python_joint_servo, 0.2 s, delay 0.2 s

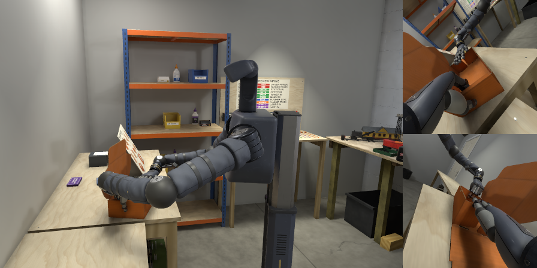R joints 26 44 -34 82 118 -63 -78, 501 -174 10, 3 53 -85, 23 82 52, 27, tips 50 107 72, 27 143 97, 4 153 102, -17 145 98, -39 121 86. L joints 67 38 -81 81 117 -53 -68, 540 74 50, 2 -22 -98, 3 98 -22, 5, tips 17 -36 125, 23 -56 124, 6 -56 124, -11 -45 57, -22 -42 51. Torso joints 717. Base. Camera 145 1227 607, 7 -98 -20, -100 -7 1
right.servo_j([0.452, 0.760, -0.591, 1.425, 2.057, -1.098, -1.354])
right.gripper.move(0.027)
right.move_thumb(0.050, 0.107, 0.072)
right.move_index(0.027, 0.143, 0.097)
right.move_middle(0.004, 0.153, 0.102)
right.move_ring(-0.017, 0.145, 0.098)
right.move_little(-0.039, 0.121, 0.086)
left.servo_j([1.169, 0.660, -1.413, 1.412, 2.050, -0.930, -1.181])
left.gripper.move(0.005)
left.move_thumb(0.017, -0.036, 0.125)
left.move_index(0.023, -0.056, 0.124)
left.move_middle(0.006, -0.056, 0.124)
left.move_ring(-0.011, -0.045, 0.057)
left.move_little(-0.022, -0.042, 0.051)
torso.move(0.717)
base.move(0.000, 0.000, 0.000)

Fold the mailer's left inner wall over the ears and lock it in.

right.servo_j([0.468, 0.747, -0.612, 1.395, 2.037, -1.109, -1.346])
right.gripper.move(0.028)
right.move_thumb(0.048, 0.106, 0.076)
right.move_index(0.026, 0.143, 0.097)
right.move_middle(0.004, 0.153, 0.101)
right.move_ring(-0.017, 0.145, 0.097)
right.move_little(-0.038, 0.119, 0.088)
left.servo_j([1.133, 0.629, -1.420, 1.342, 2.067, -0.947, -1.216])
left.gripper.move(0.000)
left.move_thumb(0.018, -0.059, 0.116)
left.move_index(0.022, -0.049, 0.122)
left.move_middle(0.005, -0.049, 0.120)
left.move_ring(-0.010, -0.043, 0.056)
torso.move(0.715)
base.move(0.000, 0.000, -0.001)
